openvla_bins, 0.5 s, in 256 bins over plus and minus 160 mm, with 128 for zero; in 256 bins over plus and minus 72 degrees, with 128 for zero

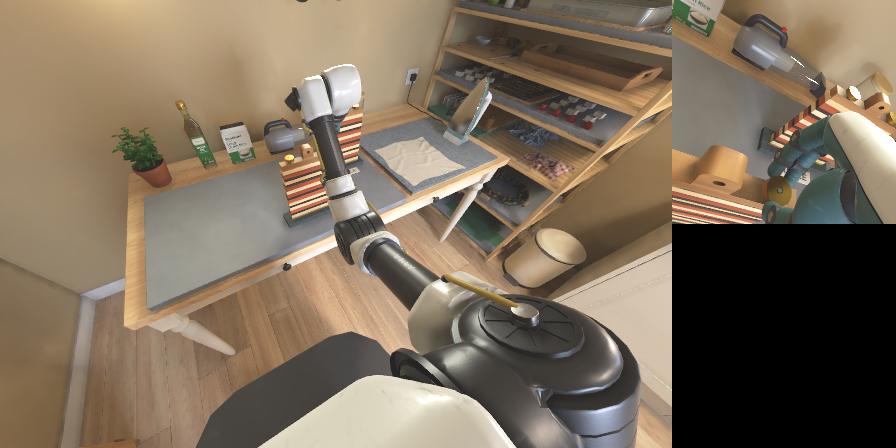R -37 -231 671, -3 63 77, -26 -75 60, 19, tips 15 29 124, 24 63 126, 6 63 125, -9 40 58, -21 40 52. Base. Head -29 49. Camera 666, 2 -63 -78

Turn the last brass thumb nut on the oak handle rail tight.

128 129 128 127 161 168 11 127 121 130 129 132 129 128 131 129 128 129 127 128 128 128 128 128 128 128 128
